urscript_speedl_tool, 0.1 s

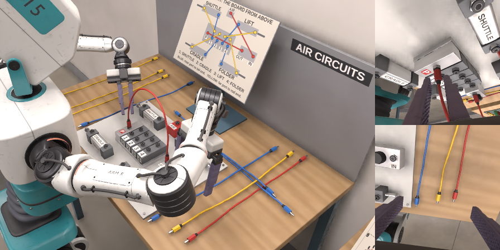R 16 821 750, -16 98 -13, 63 0 -78, 128. L -232 894 1159, 11 74 -66, 99 1 17, 23. Base. Camera 1000, 0 64 77, 100 0 0

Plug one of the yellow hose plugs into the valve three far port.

speedl(in_tool([0.000, 0.000, 0.000, 0.00, 0.00, 0.00]), a=5) # right
rq_move(0) # right
speedl(in_tool([0.035, -0.083, -0.097, 0.03, 0.28, -0.59]), a=5) # left
rq_move(200) # left
set_base([0.000, 0.000, 0.00])
